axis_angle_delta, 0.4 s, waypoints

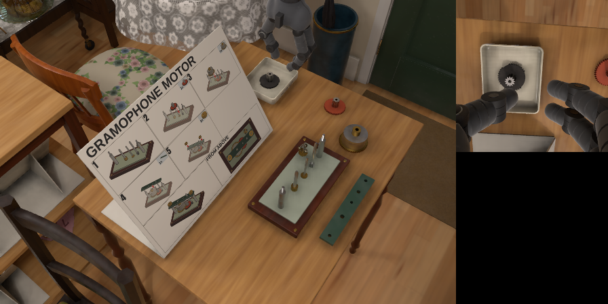R 859 -263 115, 0 0 -100, -99 -12 0, 33, tips 0 -28 177, 15 27 178, -15 27 178. Base. Camera 361 431 882, 42 -40 -81, -73 -69 -4

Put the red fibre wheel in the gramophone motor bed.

position: -13.8 -3.0 -1.6; rotation: 0.25 0.97 -0.04 0.4; gripper: 3.4; thumb: 0.0 0.0 0.0; index: 0.0 0.0 0.0; middle: 0.0 0.0 0.0
base: 0.0 0.0 0.0
